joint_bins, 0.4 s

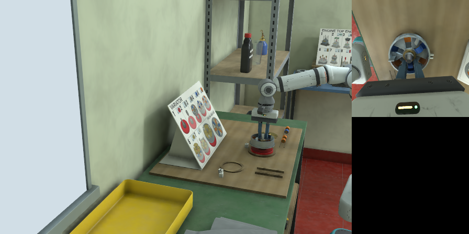R joints -29 17 87 0 76 -71, 519 256 84, 0 1 -100, 98 18 1, 18. Torso joints 239. Base. Camera -25 1949 799, 48 -81 -34, -86 -51 0

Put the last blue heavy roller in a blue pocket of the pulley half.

128 127 121 128 136 128 42 128 128 128 128
